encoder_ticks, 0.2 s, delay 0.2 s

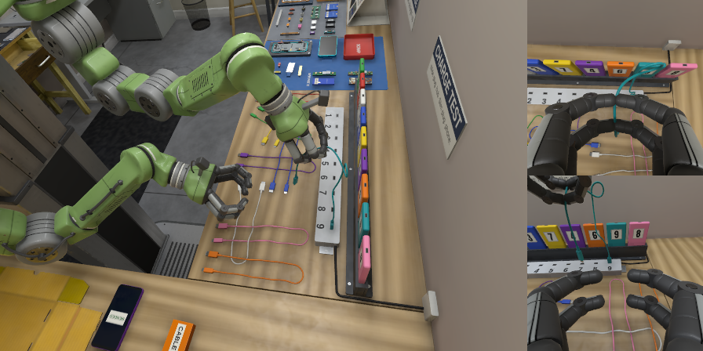R joints -34 -40 56 100 124 72 -74, 529 -55 173, 90 -1 -43, -2 -100 0, 28, tips 18 -22 131, 18 22 131, -18 22 131, -18 -22 131. L joints -19 23 65 36 131 118 -114, 684 29 250, 48 0 -88, 0 -100 0, 0, tips 18 7 131, 18 -6 131, -18 -6 131, -18 6 131. Torso joints 673. Base. Camera 712 -423 756, -21 58 -78, 98 17 -14
1665,1595,2687,3183,3460,2866,1204,28,18,-22,131,18,22,131,-18,22,131,-18,-22,131,1829,2307,2786,2457,3539,3390,753,0,18,7,131,18,-6,131,-18,-6,131,-18,6,131,673,0,0,2048

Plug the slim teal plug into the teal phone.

1551,1712,2516,3113,3176,2708,1557,29,18,-22,131,18,23,131,-18,22,131,-18,-22,131,1829,2306,2786,2457,3539,3390,753,0,18,-1,127,18,5,125,-18,6,125,-18,-5,124,673,0,0,2048
